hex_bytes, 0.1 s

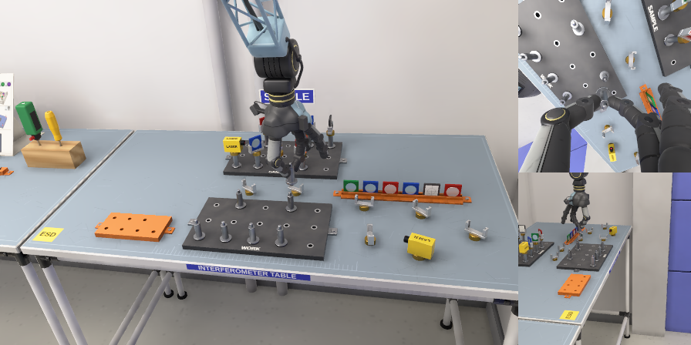R 21 581 978, 4 100 4, 70 -6 71, 10, tips 0 -18 176, 30 99 175, 0 15 178, -30 94 176. Base. Camera 737, -5 52 85, 100 10 0

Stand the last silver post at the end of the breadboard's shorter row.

77D87A894800800800FFF800800800800800800800800800800800800800800800
